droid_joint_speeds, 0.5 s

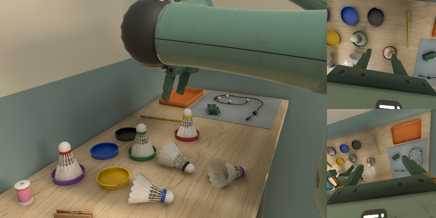R joints 131 39 -91 83 148 -127 91, 567 -235 335, 18 0 -98, -1 -100 -1, 110. L joints 106 5 -88 91 111 -107 110, 520 -55 150, 28 -5 -96, -18 -98 0, 56. Torso joints 238. Camera 214 593 371, 43 -83 -35, -89 -46 -1

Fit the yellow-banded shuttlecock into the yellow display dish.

[0.00, 0.00, 0.00, 0.00, 0.00, 0.00, 0.00, 0.00, -0.09, -0.24, -0.06, -0.06, -0.25, 0.11, 0.00, 0.49, 0.000]
